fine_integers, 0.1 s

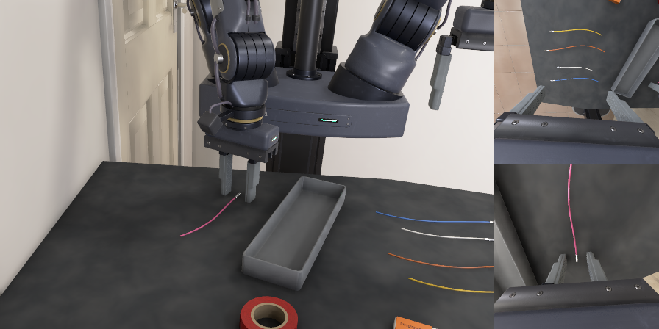R 440 -91 12, 0 0 -100, -34 -94 0, 35. L 486 237 210, 0 0 -100, 0 -100 0, 110. Camera 1120 -8 378, -90 -9 -42, -13 99 6
43978,-9089,1247,30921,-5429,-38,3540,48628,23670,20979,31410,14,-33,11000

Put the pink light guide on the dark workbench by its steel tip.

43976,-9064,2382,30913,-5431,-54,3540,48643,23666,20974,31415,13,-16,11000
